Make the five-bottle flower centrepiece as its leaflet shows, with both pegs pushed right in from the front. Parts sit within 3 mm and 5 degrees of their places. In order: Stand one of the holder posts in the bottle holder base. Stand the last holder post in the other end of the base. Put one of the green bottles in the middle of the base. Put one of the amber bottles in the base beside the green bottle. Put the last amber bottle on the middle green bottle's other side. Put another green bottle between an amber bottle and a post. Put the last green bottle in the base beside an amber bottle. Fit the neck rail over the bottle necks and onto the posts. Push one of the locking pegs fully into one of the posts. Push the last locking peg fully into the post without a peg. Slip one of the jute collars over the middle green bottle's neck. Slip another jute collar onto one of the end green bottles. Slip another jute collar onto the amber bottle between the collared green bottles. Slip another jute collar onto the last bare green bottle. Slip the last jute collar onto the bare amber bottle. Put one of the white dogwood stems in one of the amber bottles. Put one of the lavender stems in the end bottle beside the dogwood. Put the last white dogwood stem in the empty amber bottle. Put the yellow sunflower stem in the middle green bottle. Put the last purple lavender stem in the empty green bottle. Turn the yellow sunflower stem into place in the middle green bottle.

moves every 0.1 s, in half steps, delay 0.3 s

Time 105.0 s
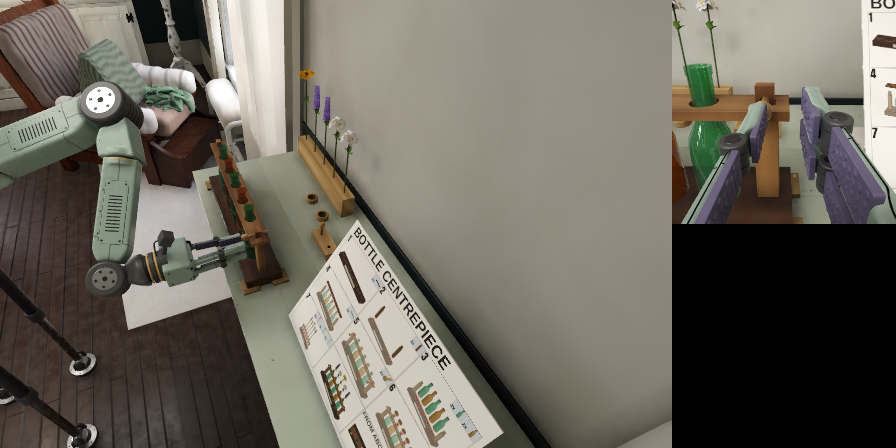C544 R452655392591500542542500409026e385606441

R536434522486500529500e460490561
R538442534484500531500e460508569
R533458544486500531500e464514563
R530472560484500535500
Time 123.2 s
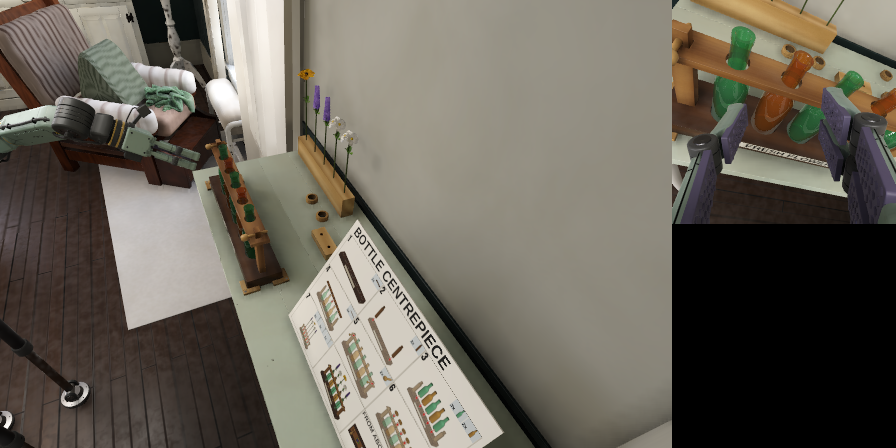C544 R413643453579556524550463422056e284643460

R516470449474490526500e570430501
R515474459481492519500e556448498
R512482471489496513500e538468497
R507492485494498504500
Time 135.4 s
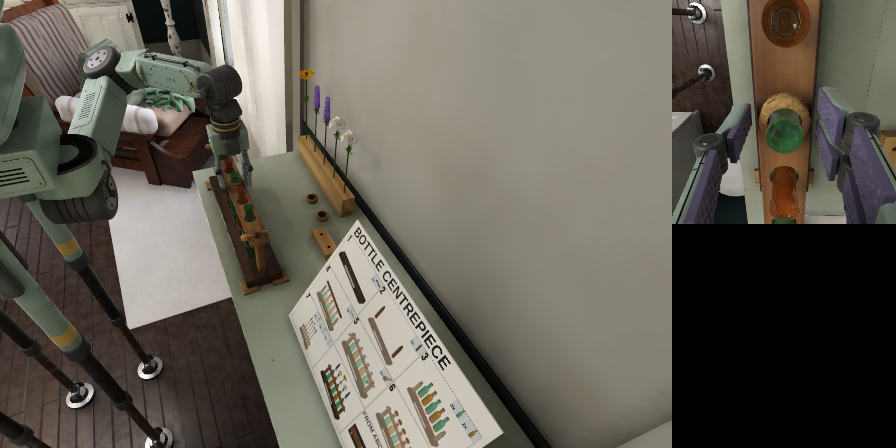C544 R443651446500600500591500542050e365606489

R503424492500500500506e511458485
R510424475e525452482
R519436455e541452481
R528464432e557452478
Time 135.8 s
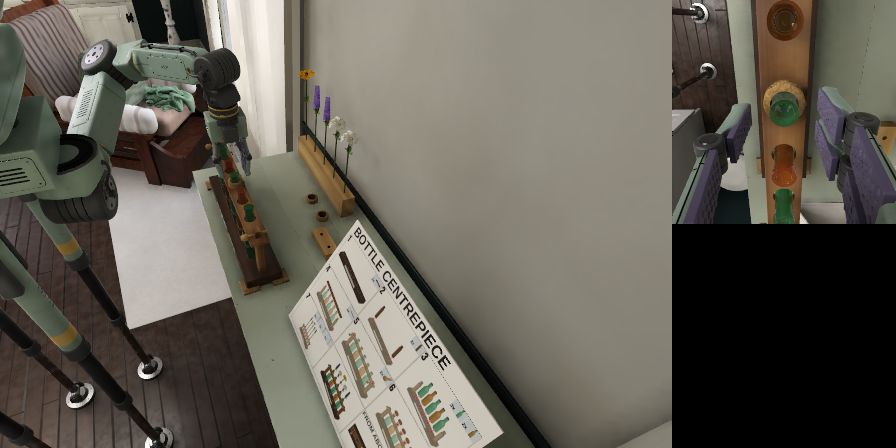C544 R443641445500600500591500542050e366603487

R534490414e579474487
R540514403e598494491
R542528401500498500500e610508491
R541536399500496500500e615512484
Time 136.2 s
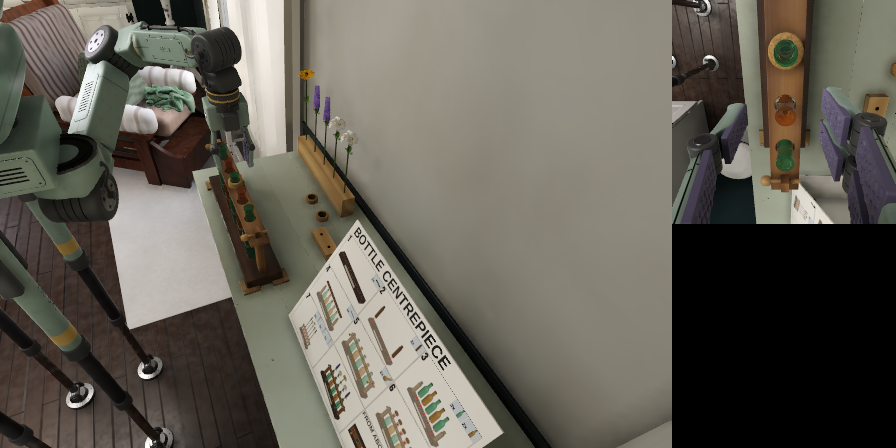C544 R448630434500600500591500542056e373592483

R541536399498492500500e621524478
R541536397498486498500e620526468
R541536399500478498500e611518457
R541536399500470498500e605514449
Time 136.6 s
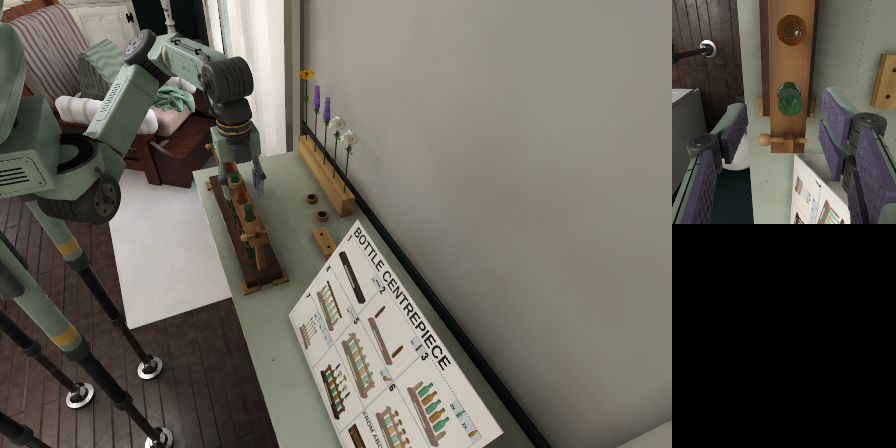C544 R456635414499600501590500544056e395592481

R541536399498466500500e598512441
R543536397498462498500e596518435
R543536399498460498500e590520430
R543536397498456498500e581514422
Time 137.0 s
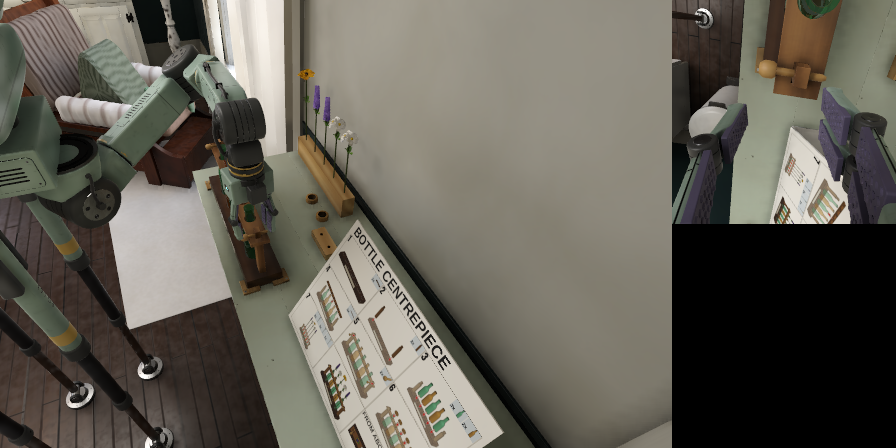C544 R465643392500600501581500559056e420596472

R541536399500454498500e579524419
R541536399500452498500
R544538401498452498500
R544536403498452498500
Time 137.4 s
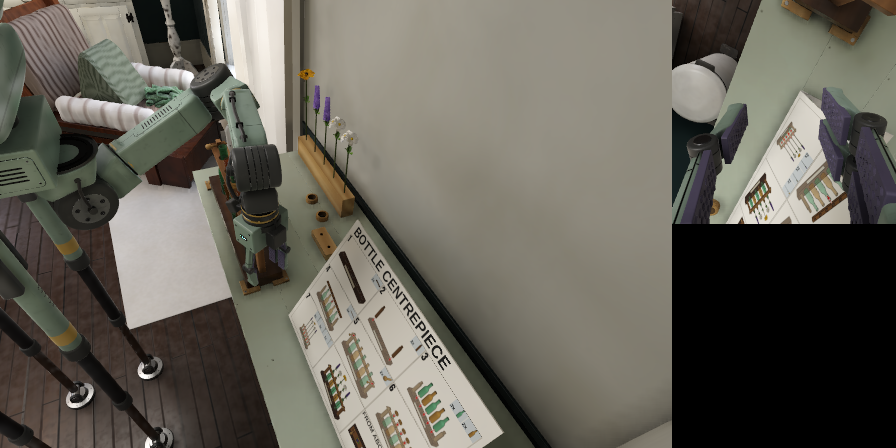C544 R474650371499600500560500580056e439599456

R544536401498452498500e542504405
R543536399500452498500e536504401
R543536397500452498500e531510398
R543536401498454498500e527516400
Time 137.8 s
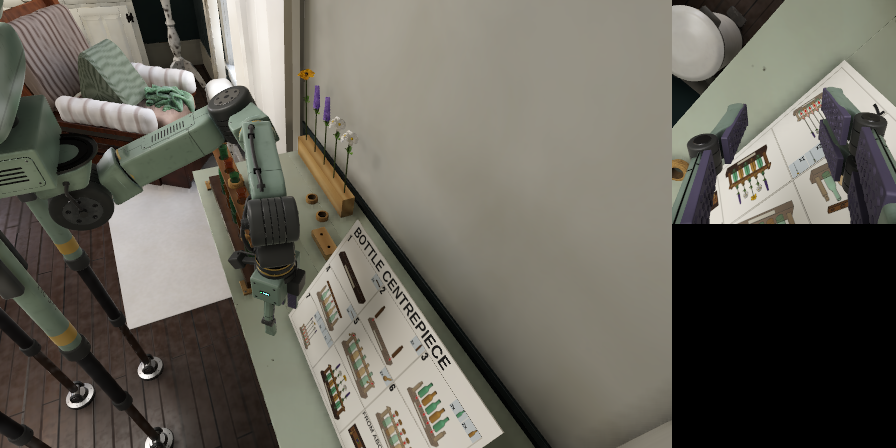C544 R482658350499600500530500596056e452602437

R543536401498456498500e521522400
R544536401498458498500e517526393
R544536401500462498500e507530393
R544536403500466498500e501534388
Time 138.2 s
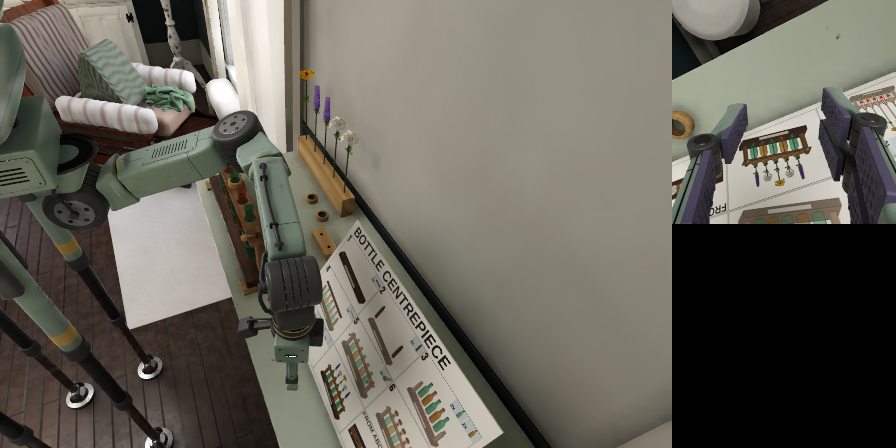C544 R490665331499600501500499600056e459604415

R544538403498468498500e494540386
R539540417498474496500e489536398
R530540436500482496500
R519538459500488496500
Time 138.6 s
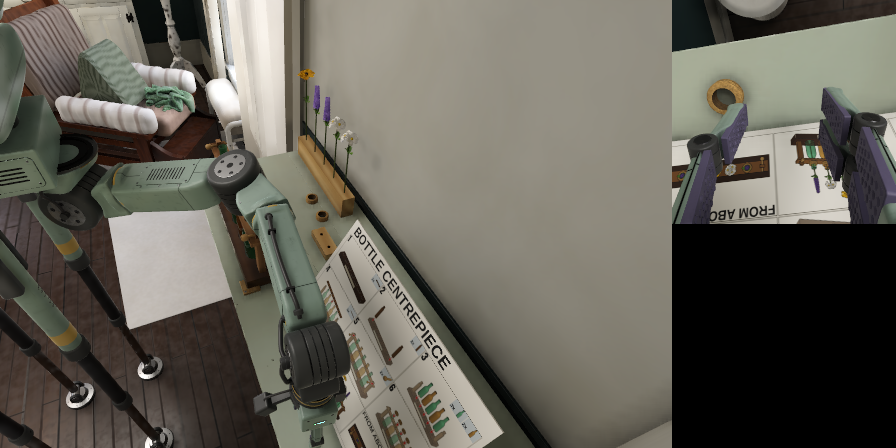C544 R500673307498600501470499595056e461610391

R513536481498492498500
R508522497
hold
hold
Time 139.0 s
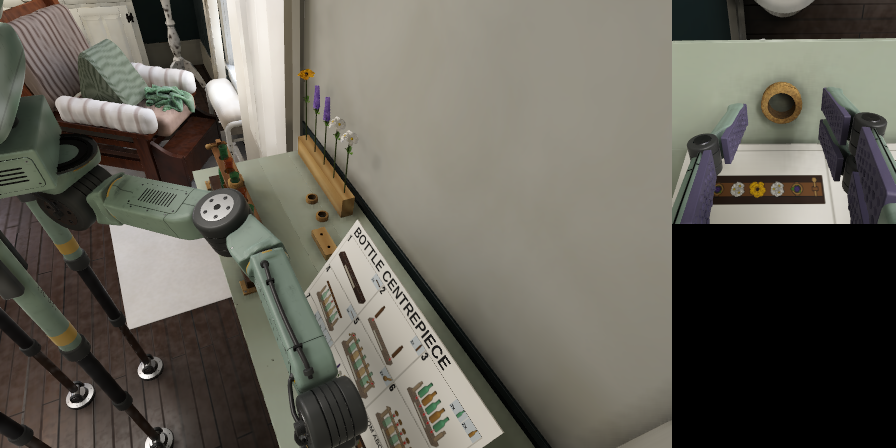C544 R504681295499600501458499591056e458618372

hold
R502512500
R500526502
R500530502
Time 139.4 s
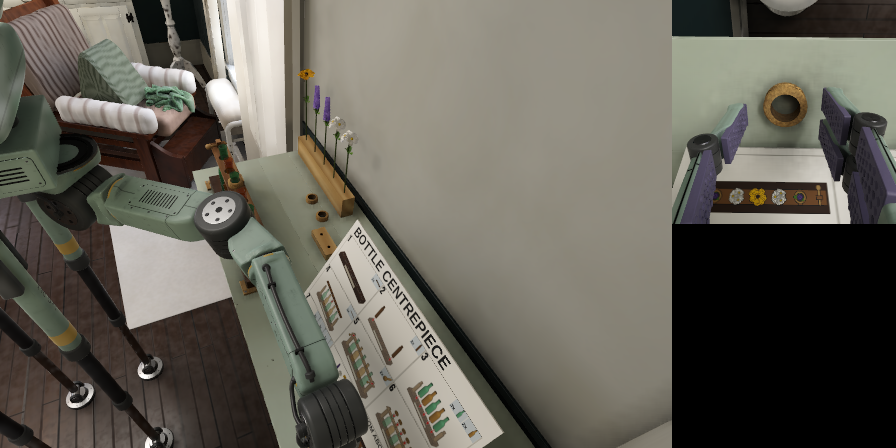C544 R505683295500600500458500591056e459620372

R500526502500500500472
R500516500
R500508500
hold
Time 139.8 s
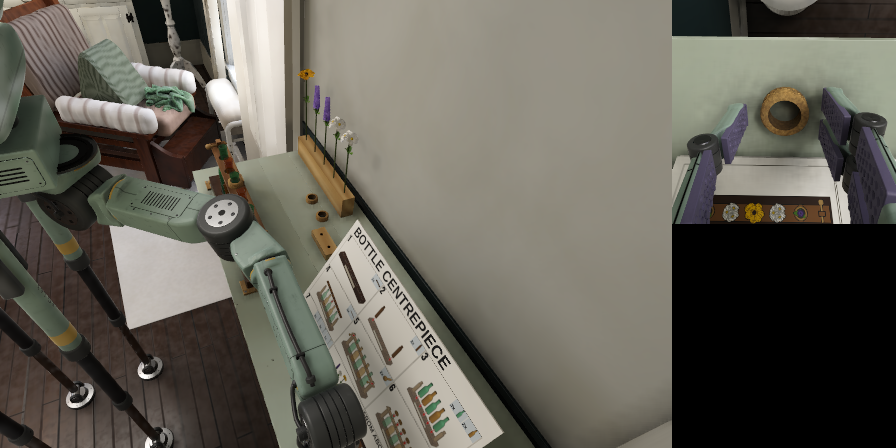C544 R505687295500600500457500590056e459622373

hold
hold
hold
hold
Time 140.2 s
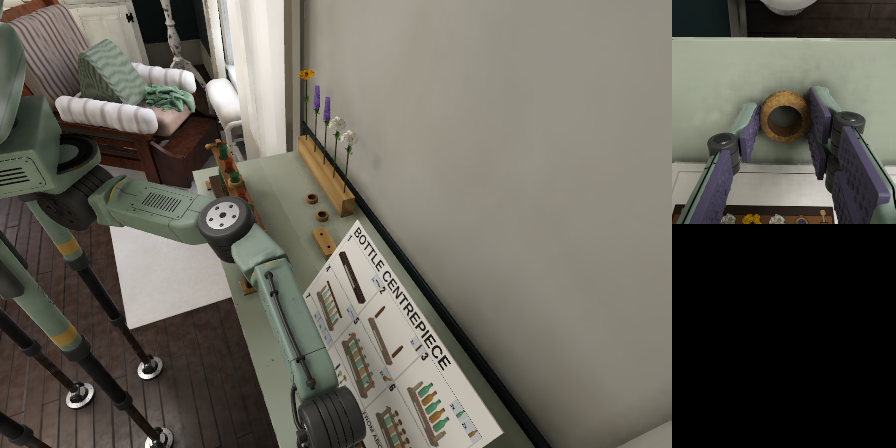C544 R505689295500600500458500591036e459623373

R498480504500500500490
R493458515
R485444541e510456553
R474446568e514448585
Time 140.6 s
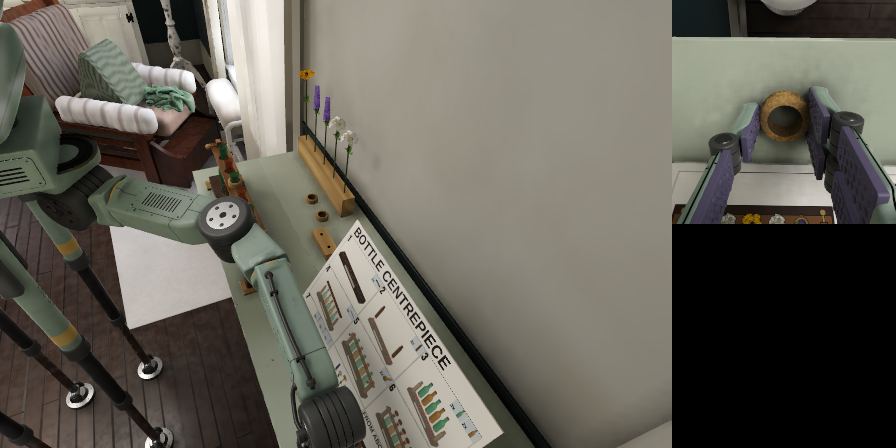C544 R505689295500600500458500591035e459623373

R468450586e511450604
R462454595e503454612
R461456601e495456611
R459456601e489462607
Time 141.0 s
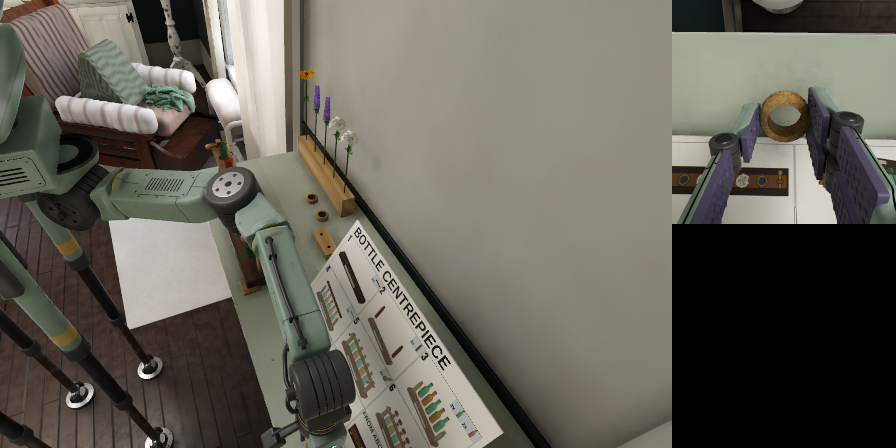C544 R502679303501600500458501591035e461615384

R461458601e489486607
R461456601e483492607
R460458599e474484598
R460458599e470490596
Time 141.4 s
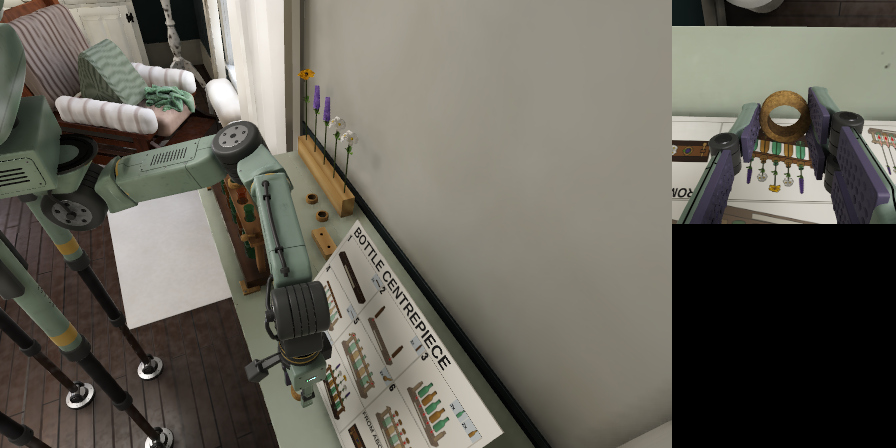C544 R493668326501600499458501591035e461605408

R461456601e470508596
R461456601
R461456601
R461456601
